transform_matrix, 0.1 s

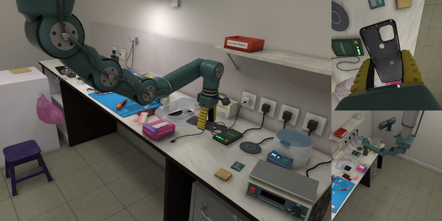R 538 -49 137, 0 -1 -100, -98 -22 0, 70. Base. Camera -188 -617 613, 60 68 -42, 76 -65 3
matrix: 0.222 -0.975 0.000 0.538 -0.975 -0.222 -0.006 -0.049 0.006 0.001 -1.000 0.137; gripper: 0.070
base: 0.000 0.000 0.000

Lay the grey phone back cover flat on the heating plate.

matrix: 0.222 -0.975 0.000 0.538 -0.975 -0.222 -0.005 -0.049 0.005 0.001 -1.000 0.137; gripper: 0.066
base: 0.000 -0.061 0.001
